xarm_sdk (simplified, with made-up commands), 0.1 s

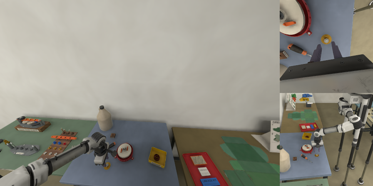R 573 220 61, 0 0 -100, -100 5 0, 33. Base. Camera 261 -1 749, 87 -1 -49, -1 -100 0
arm.set_servo_cartesian([573.4, 219.7, 61.4, 179.8, -0.2, -92.8])
arm.set_gripper_position(255)
base.move(0.0, 0.0, 0.0)

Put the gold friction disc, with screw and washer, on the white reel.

arm.set_servo_cartesian([573.4, 219.7, 47.4, 179.7, -0.1, -92.8])
base.move(-0.1, 0.2, 0.0)
